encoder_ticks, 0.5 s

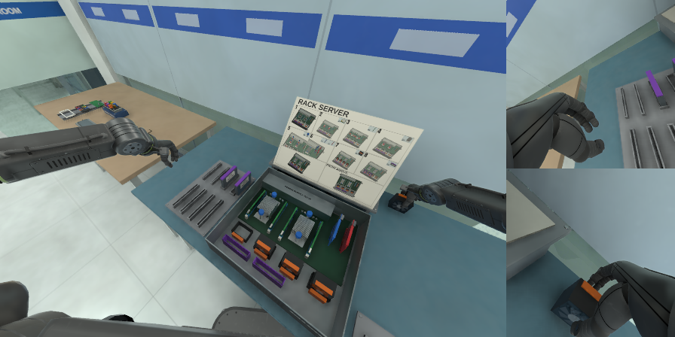R joints 82 61 -122 56 78 -24 48, 566 -575 46, 0 0 -100, 86 -52 0, 52, tips 12 7 104, 20 72 105, 6 71 105, -8 34 55, -18 33 50. L joints 113 69 -123 108 66 -49 50, 545 329 216, 0 0 -100, -100 0 0, 18, tips 13 -24 104, 20 -54 105, 6 -55 105, -8 -34 56, -18 -33 50. Torso joints 768. Base. Camera 134 6 633, 69 6 -72, 8 -100 0
2976,2738,655,2685,2941,1781,2590,52,12,7,104,20,72,105,6,71,105,-8,34,55,-18,33,50,3332,2832,647,3279,2795,1494,2619,18,13,-24,104,20,-54,105,6,-55,105,-8,-34,56,-18,-33,50,768,0,0,2048

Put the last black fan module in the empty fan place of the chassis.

2973,2743,657,2686,2945,1790,2580,34,12,16,104,20,62,105,6,62,105,-8,34,55,-18,33,50,3332,2832,647,3279,2795,1494,2619,18,13,-25,104,20,-55,106,6,-55,105,-9,-33,56,-18,-33,50,768,0,0,2048
